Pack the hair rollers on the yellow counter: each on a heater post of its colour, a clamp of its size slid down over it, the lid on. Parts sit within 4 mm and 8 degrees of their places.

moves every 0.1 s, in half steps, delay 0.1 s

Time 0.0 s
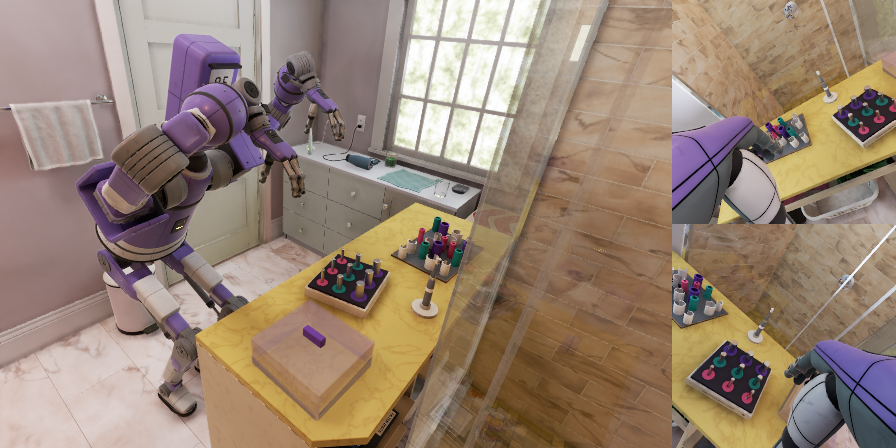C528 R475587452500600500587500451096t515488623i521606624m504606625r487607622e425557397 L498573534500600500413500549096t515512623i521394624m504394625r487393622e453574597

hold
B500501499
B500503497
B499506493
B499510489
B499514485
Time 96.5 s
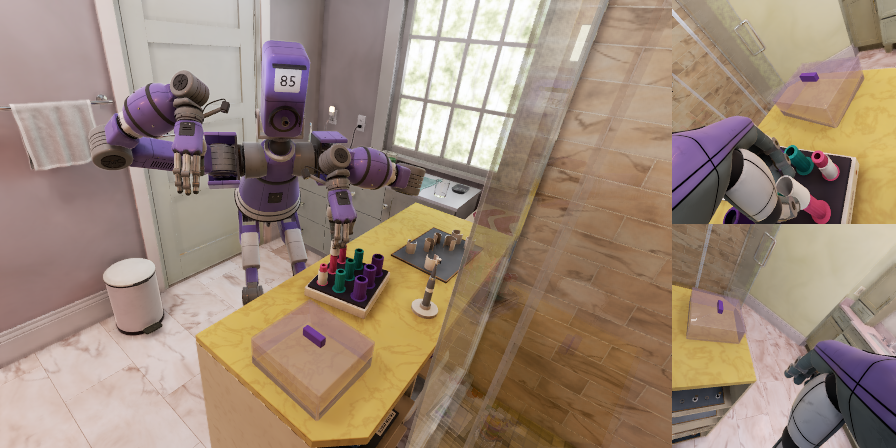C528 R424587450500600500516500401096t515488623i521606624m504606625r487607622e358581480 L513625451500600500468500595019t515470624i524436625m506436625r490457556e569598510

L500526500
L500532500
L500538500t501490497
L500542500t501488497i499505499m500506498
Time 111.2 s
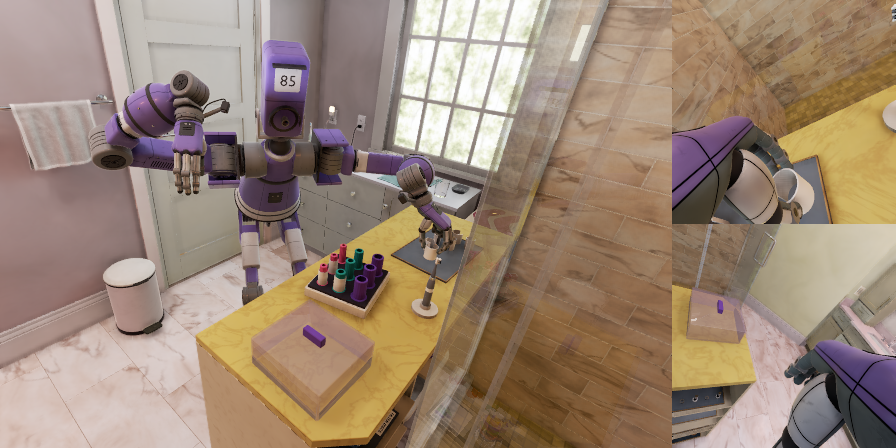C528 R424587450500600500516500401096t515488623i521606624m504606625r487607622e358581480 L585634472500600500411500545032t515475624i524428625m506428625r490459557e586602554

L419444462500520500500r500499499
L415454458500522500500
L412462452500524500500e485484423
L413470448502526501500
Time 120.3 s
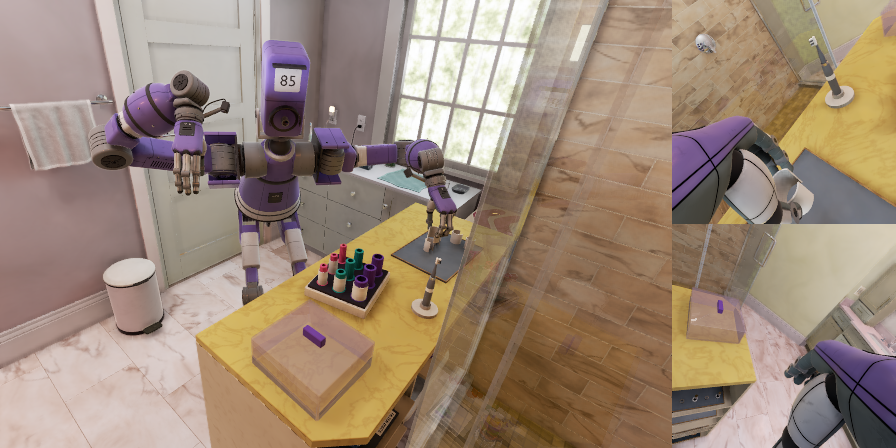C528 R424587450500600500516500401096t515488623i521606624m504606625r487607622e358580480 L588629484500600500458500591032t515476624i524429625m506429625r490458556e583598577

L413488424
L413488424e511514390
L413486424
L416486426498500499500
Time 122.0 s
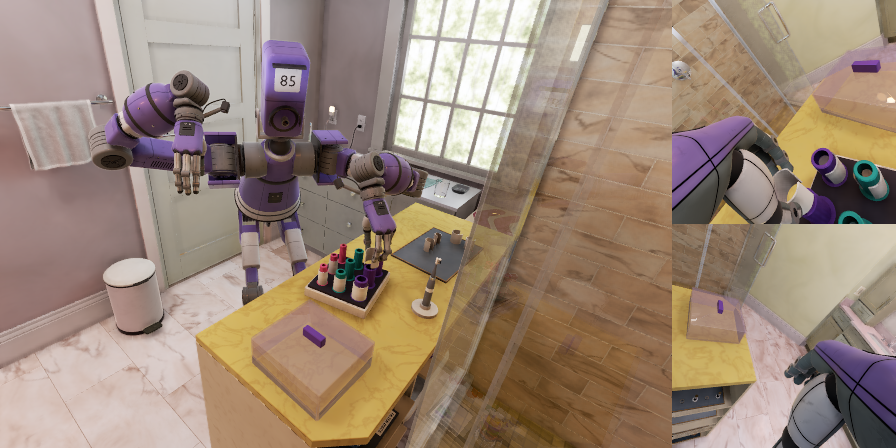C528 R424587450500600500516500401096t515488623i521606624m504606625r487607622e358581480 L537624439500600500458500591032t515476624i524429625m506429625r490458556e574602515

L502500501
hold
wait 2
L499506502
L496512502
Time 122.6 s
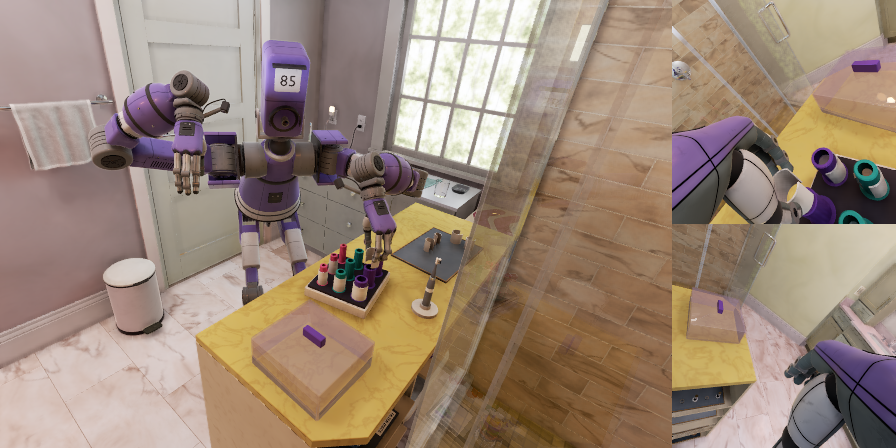C528 R424587450500600500516500401096t515488623i521606624m504606625r487607622e358581480 L537625439500600500458500591032t515476624i524429625m506429625r490458556e574602516

L496516502
L497520500
L500526500
L500532500
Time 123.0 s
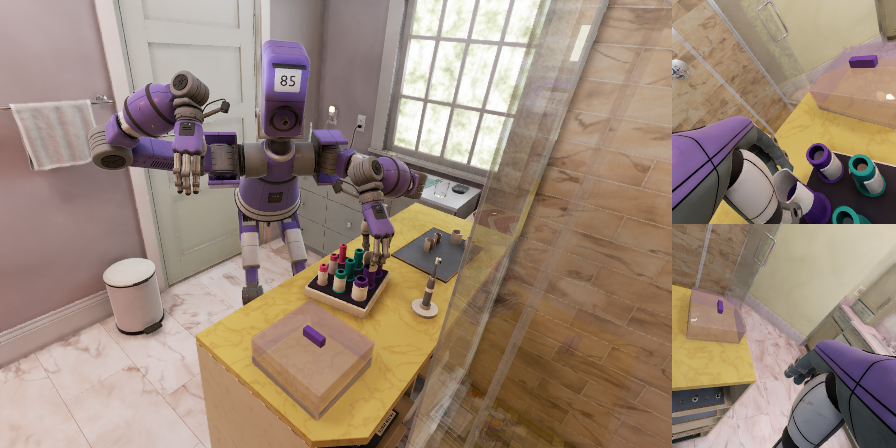C528 R424587450500600500516500401096t515488623i521606624m504606625r487607622e358581480 L537628439500600500458500591032t515476624i524429625m506429625r490458556e574604516

L500538500
L500542500
L500542500
L500544500t501489498i500505499m500505499r500499500
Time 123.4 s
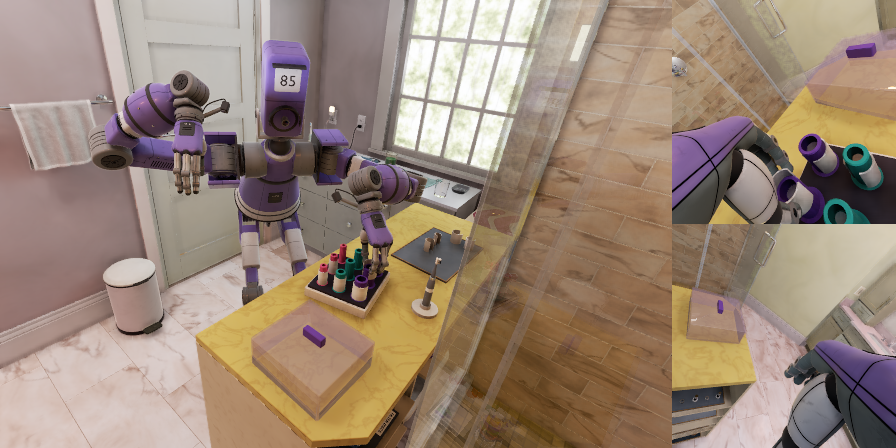C528 R424587450500600500516500401096t515488623i521606624m504606625r487607622e358581480 L537636439500600500458500591032t514476624i524430625m506429625r490458556e574608517

L500540500t501496500i500502500m500502500e503512508
L500534500t500501500i500499500m500499500r500501500
L499522502t500501500m500499500r500501500
Lt500502500i500498500m500498500
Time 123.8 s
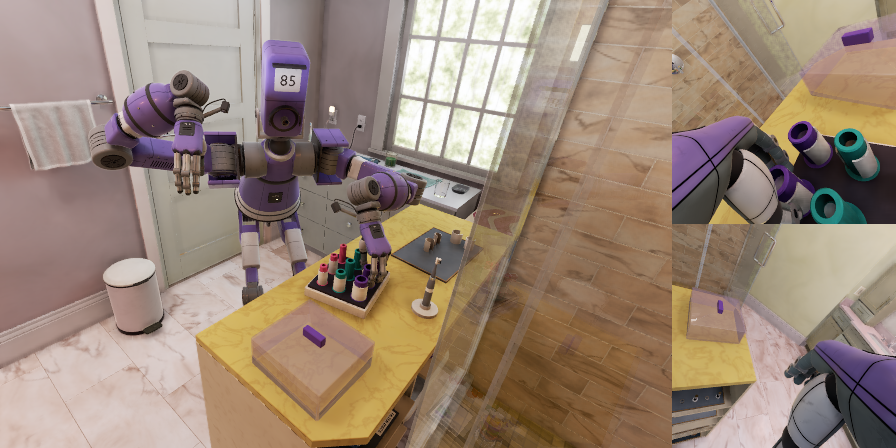C528 R424587450500600500516500401096t515488623i521606624m504606625r487607622e358580480 L537642439500600500458500591035t514478624i524428626m506427625r490458556e575610518

Lt500502500i500497500m500498500
Lt500506500i500494500m500494500r500500502
Lr500501505
Lm500497500r500501505
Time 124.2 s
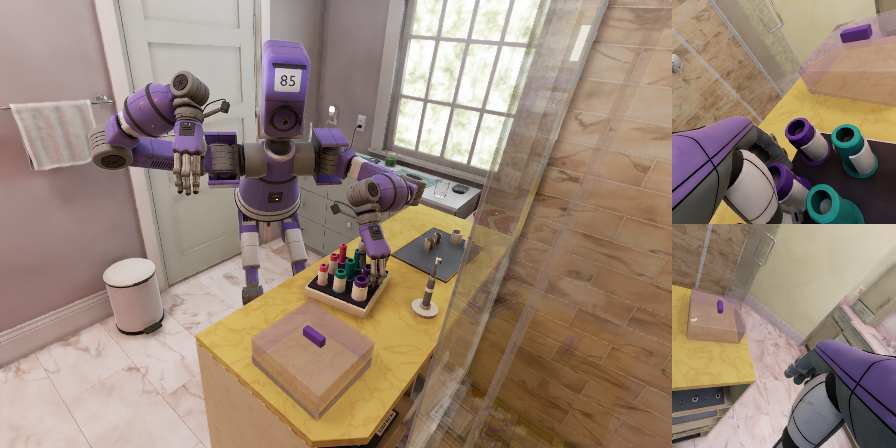C528 R424587450500600500516500401096t515488623i521606624m504606625r487607622e358581480 L536643439500600500458500591045t514482624i524423626m506422625r490458558e575610518

L501498498t501502500r500501506
L501482498r500501505
L500460500
L502432501r500500502
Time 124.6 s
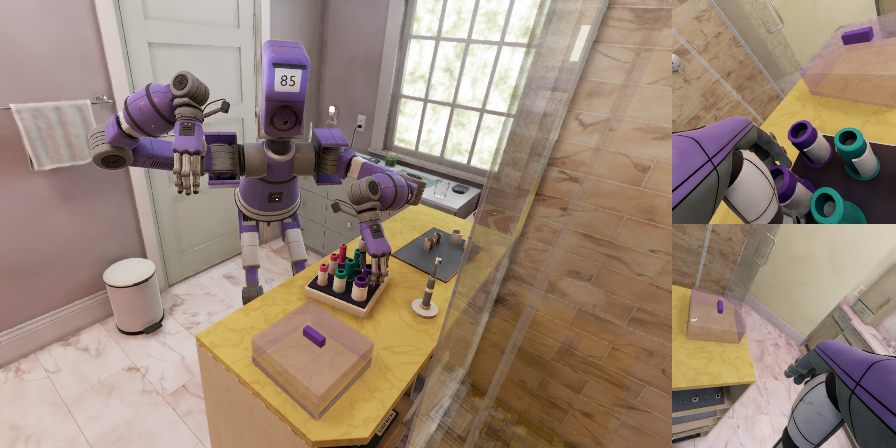C528 R424587450500600500516500401096t515488623i521606624m504606625r487607622e358580480 L537639439500600500458500591048t515484624i524422626m506422625r490460565e575608518

L509412505t500498500i500503500m500502500
L536434526500504500500t500497500i500502500m500501500
L569474549500506500500t500492499i499504499m500503499r500500499e538484573
L590502565500506500500t499500500i500501500m501500500r500500501
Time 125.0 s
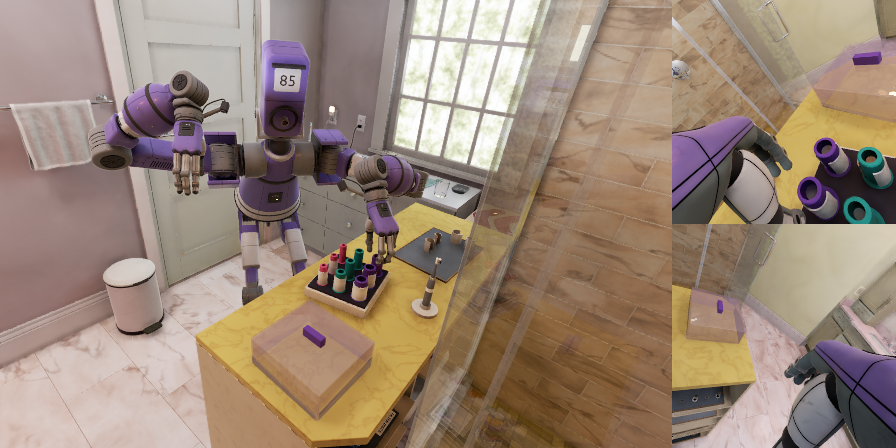C528 R424587450500600500516500401096t515488623i521606624m504606625r487607622e358581480 L544626444500600500460500592042t515481624i524425625m506423625r490460566e578603524

L595510567500506500500t500495500i500504500m500503500r500500499
L593512567502508501500t500502500i500500501m500501500r500500501
L593512567502508501500i500499500m500501500
L594512566500506500500t500503500
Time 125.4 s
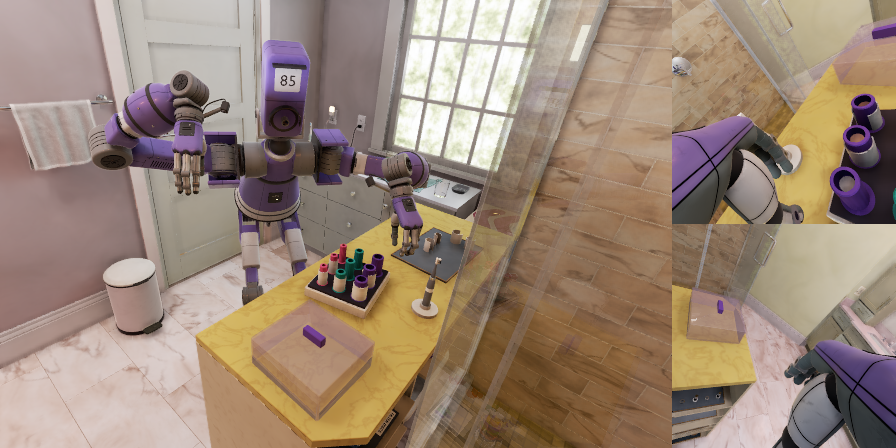C528 R424587450500600500516500401096t515488623i521606624m504606625r487607622e358581480 L561628457500600500465500594039t515479624i524426626m506425625r490460566e584604541

L594514566500506500500
L594512566500506500500
L593512567500506500500
L594512569501508498500
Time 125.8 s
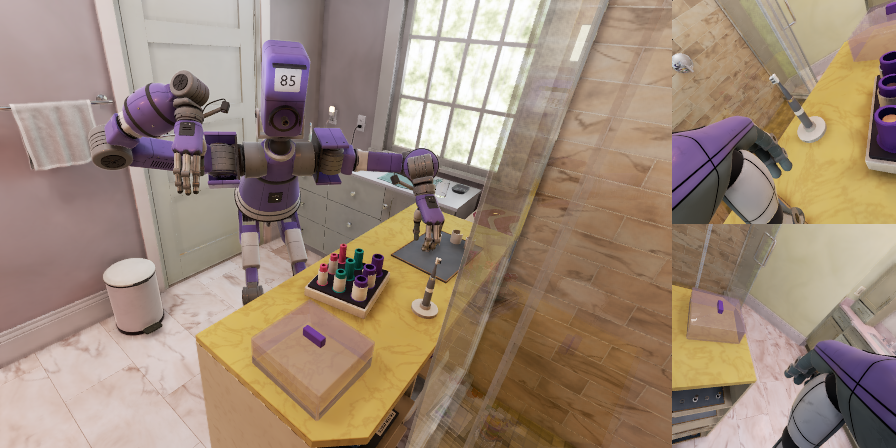C528 R424587450500600500516500401096t515488623i521606624m504606625r487607622e358581480 L583631472500600500470500595042t515481624i524425625m507425625r490460566e585600568

L591512566501508498500
L594512566500506500500
L592512565500506500500e487492552
L594514566500506500500
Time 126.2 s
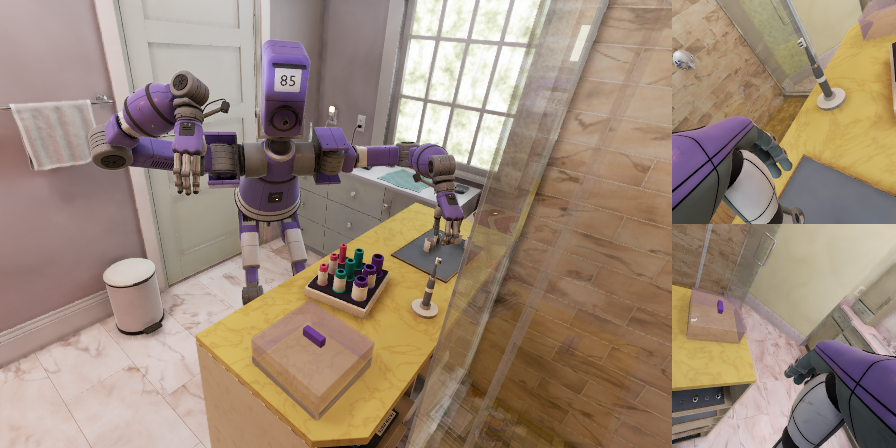C528 R424587450500600500516500401096t515488623i521606624m504606625r487607622e358581480 L602634486500600500474500597042t515481624i524425625m507425625r490460566e582597582

L591512566500508500500
L593514567501508498500
L594514566501506498500
L586518562501506498500
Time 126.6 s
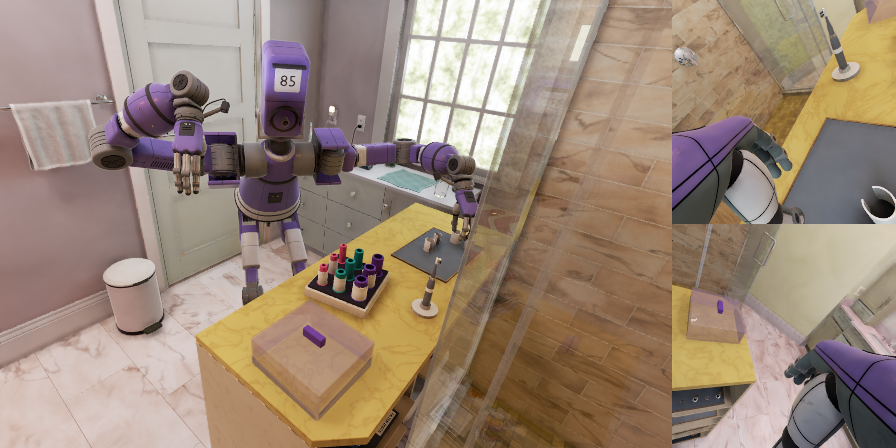C528 R424587450500600500516500401096t515488623i521606624m504606625r487607622e358581480 L621636500500600500479500598042t515481624i524425625m507425625r490460566e580596586

L579520558500506500500
L561524543500506500500
L539524526
L518516513
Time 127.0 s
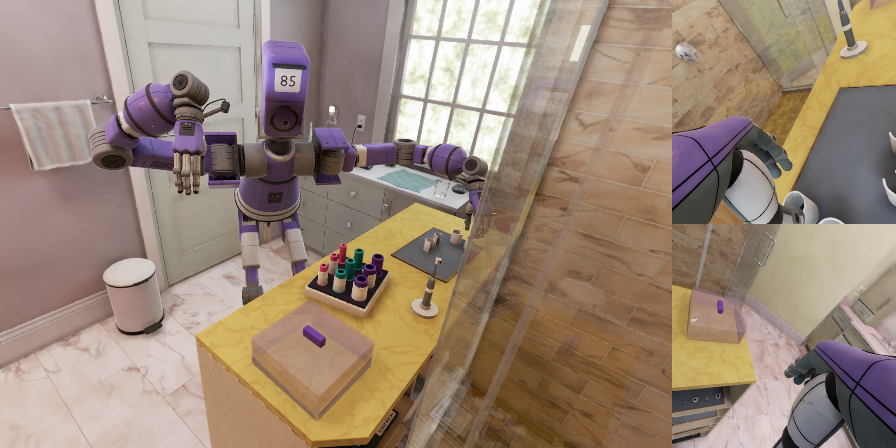C528 R424587450500600500516500401096t515488623i521606624m504606625r487607622e358581480 L634641509499600500483500599042t515481624i524425625m507425625r490460566e581597584

L506506505
hold
hold
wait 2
L498514499
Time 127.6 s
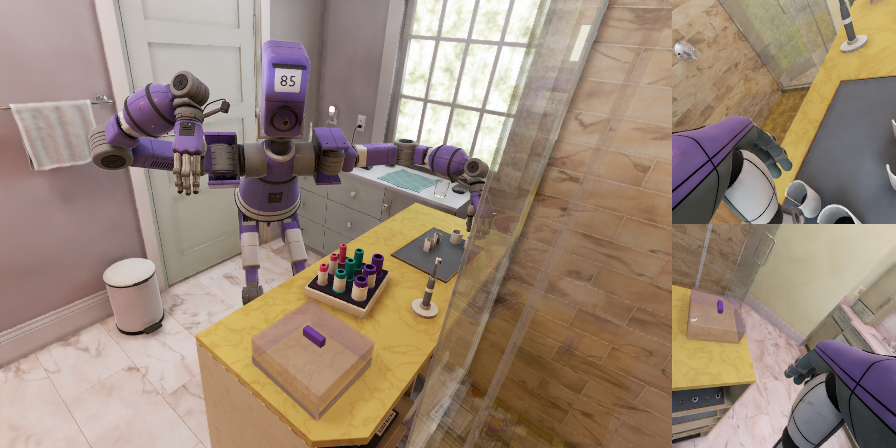C528 R424587450500600500516500401096t515488623i521606624m504606625r487607622e358581480 L635642510500600500483500599042t515481624i524425625m507425625r490460566e581597584

L497528497t500497500i500503500m500502500
L498532499t500492500i500508500m500508500
L500528500t500488500i500512500m500511500
L500516500t500499500i500501500m499500500
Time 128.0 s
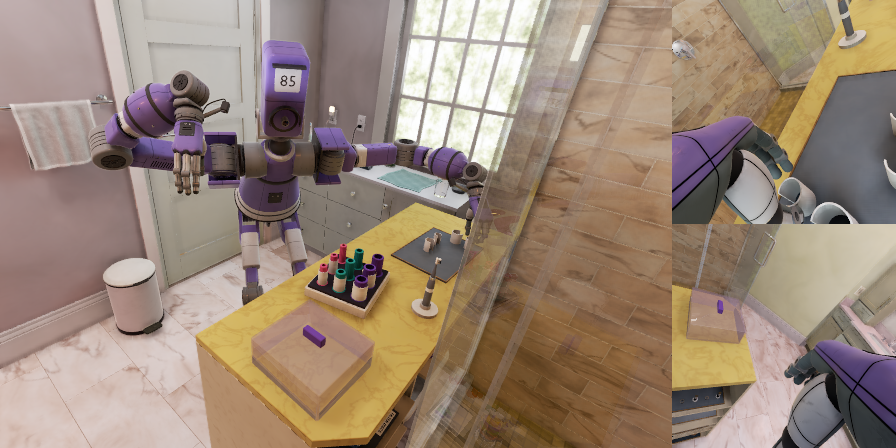C528 R424587450500600500516500401096t515488623i521606624m504606625r487607622e358581480 L635647509500600500483500599031t515476624i524430625m507430625r490460566e581597585

Lt500494499i499502499m500501499r500500498
Lt501488496i499504498m500504498r500500497
L500502500t501484496i499508498m500508498r500500497
Lt501487496r500500497
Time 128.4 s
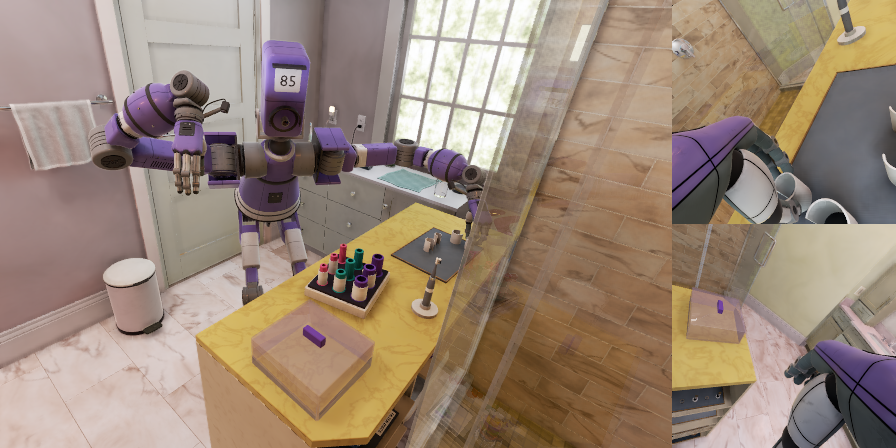C528 R424587450500600500516500401096t515488623i521606624m504606625r487607622e358581480 L635648509500600500483500599026t515472624i523432625m506431624r490460565e581597585

L498498499r500500497
L497482497t501487497r500500497
L491460495r500500497
L472438484
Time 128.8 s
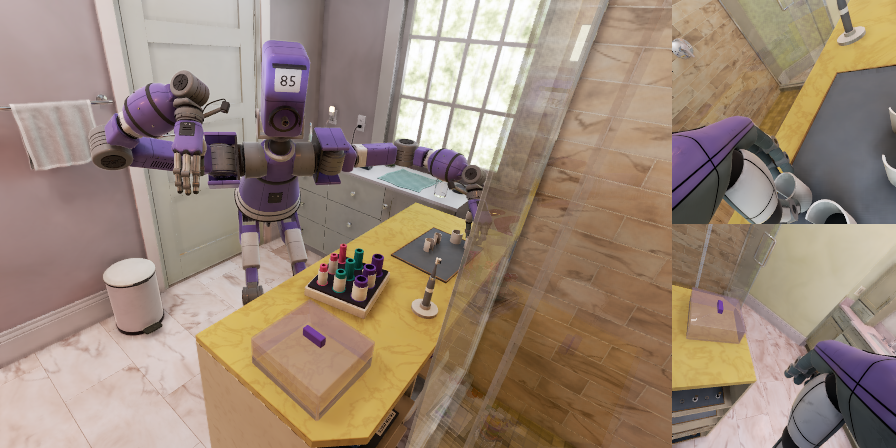C528 R424587450500600500516500401096t515488623i521606624m504606625r487607622e358581480 L634646509500600500483500599025t515472624i524433625m506432625r490460560e581597585

L451432471r500499497
L428440458e496500510
L413458451
L407474445r500499499
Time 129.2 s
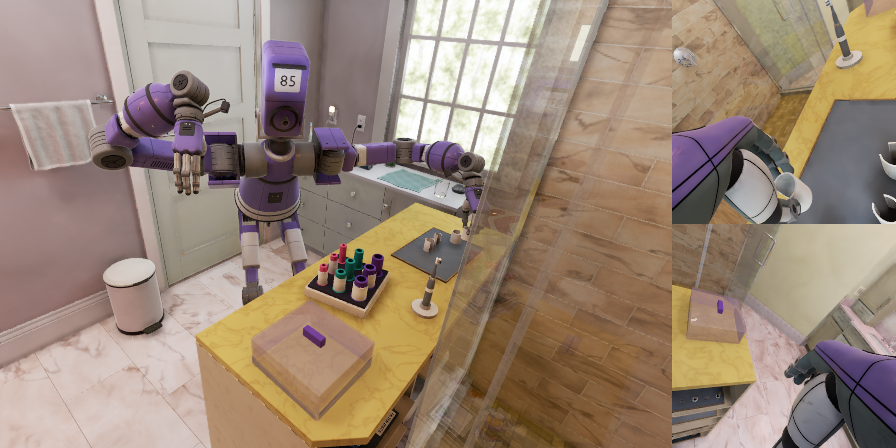C528 R424587450500600500516500401096t515488623i521606624m504606625r487607622e358580480 L623633502500600500483500599025t515472624i524433625m506432625r490459557e580596587

L404484443
L401488443
L401490443r499499499
L403490444
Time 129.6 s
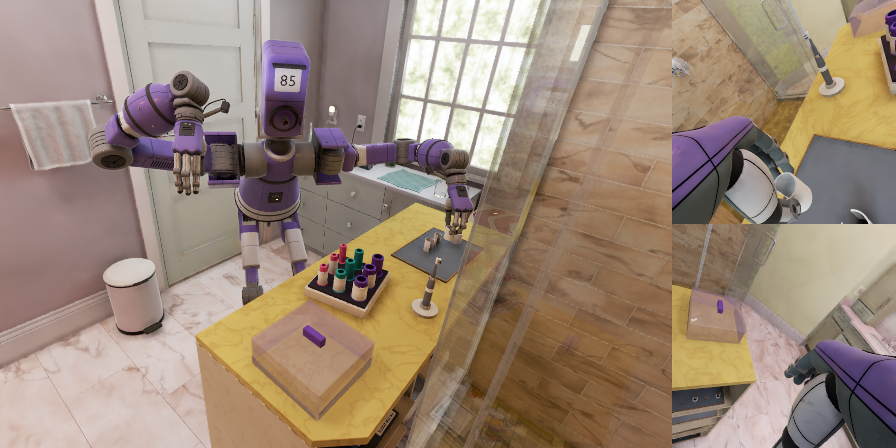C528 R424587450500600500516500401096t515488623i521606624m504606625r487607622e358580480 L603630491500600500483500599025t515472624i524433625m506432625r490458556e581596584

L401490443
L401490443
L400490442
L401490440
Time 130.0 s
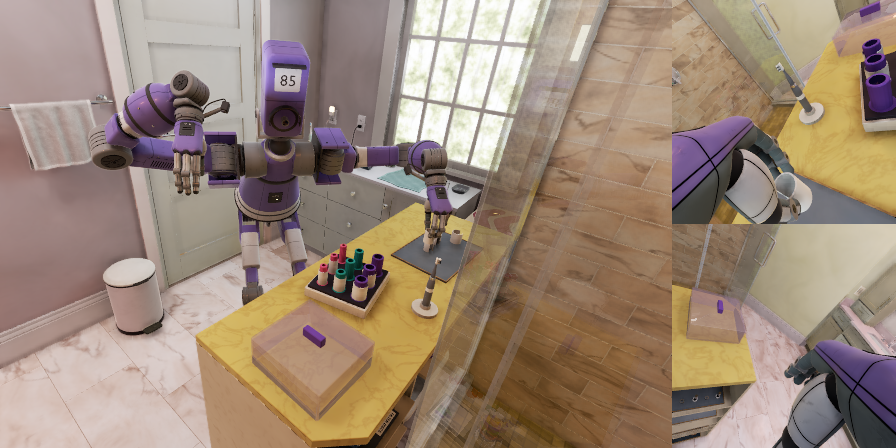C528 R424587450500600500516500401096t515488623i521606624m504606625r487607622e358580480 L582628479500600500483500599025t515472624i524433625m506432625r489457556e584599573

L402488442
L401488443e508512409
L403488444
L405490444
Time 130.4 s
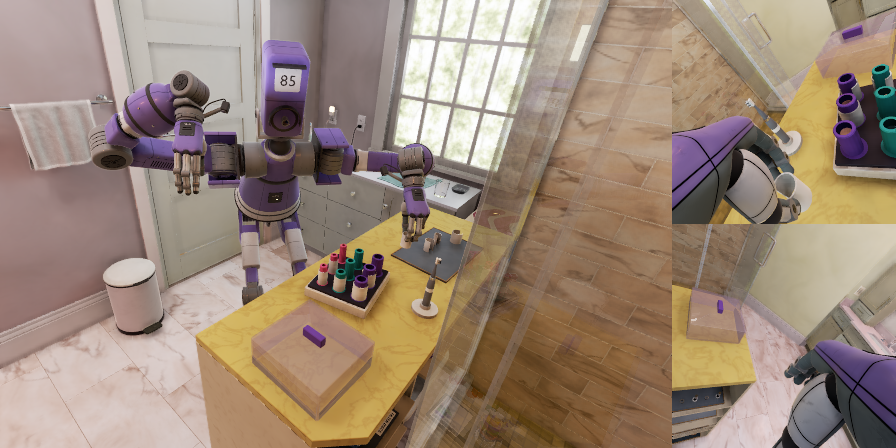C528 R424587450500600500516500401096t515488623i521606624m504606625r487607622e358581480 L562625467500600500483500598025t515472624i524433625m506432625r489457556e586602554

L401490443
L401490443
L403490444e468498390
L407494445e462492398
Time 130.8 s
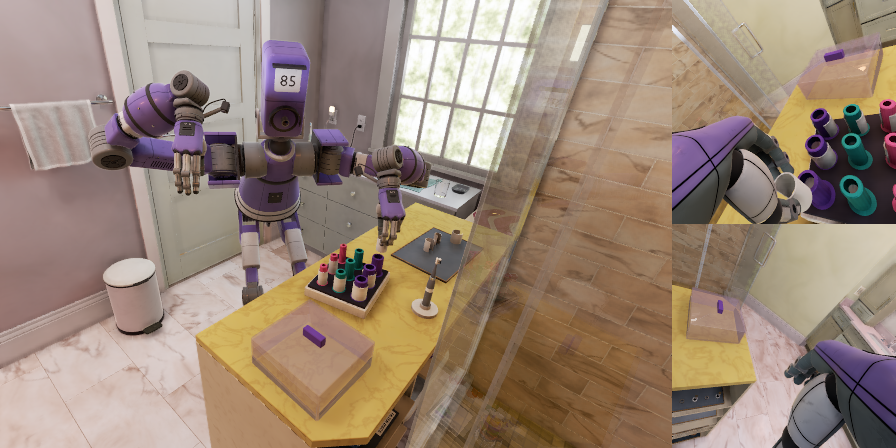C528 R424587450500600500516500401096t515488623i521606624m504606625r487607622e358581480 L541623455500600500483500598025t515472624i524433625m506432625r489457556e581603531

L416498451e460492412
L435504462
L457508476
L481508489
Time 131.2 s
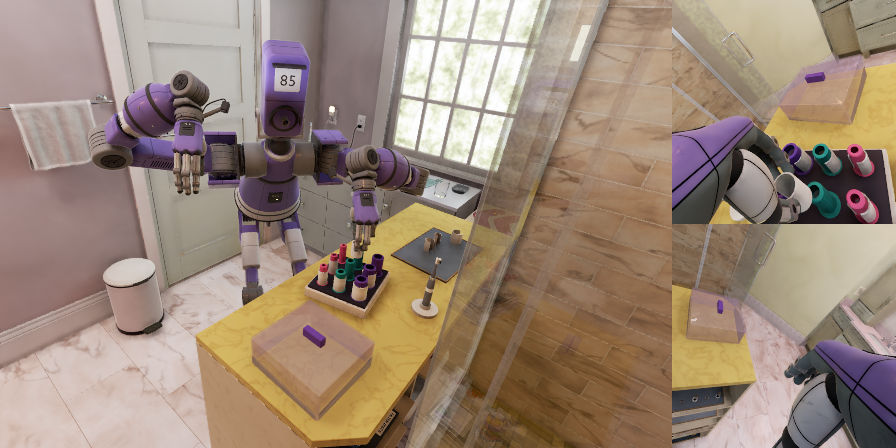C528 R424587450500600500516500401096t515488623i521606624m504606625r487607622e358580480 L525623446500600500483500598025t515472624i524433625m506432625r489457556e574602516

hold
hold
hold
L500502503
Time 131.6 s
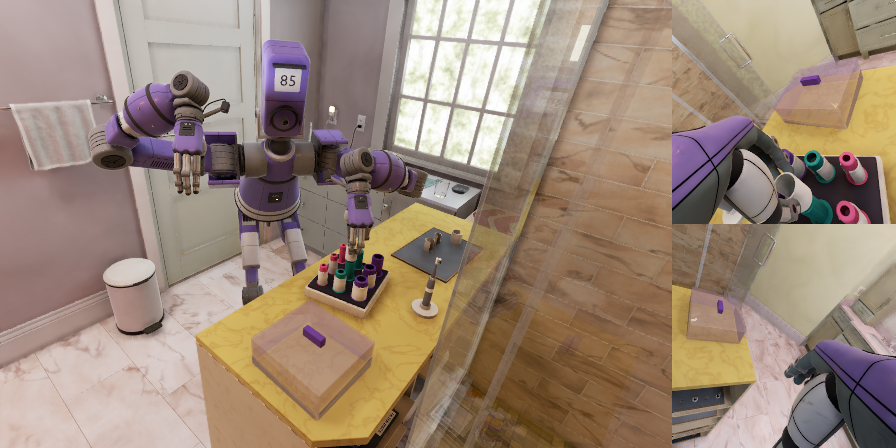C528 R424587450500600500516500401096t515488623i521606624m504606625r487607622e358580480 L524624445500600500483500599025t515472624i524433625m506432625r489457556e574602516

L502508504
L502514501
L502520501
L500526500
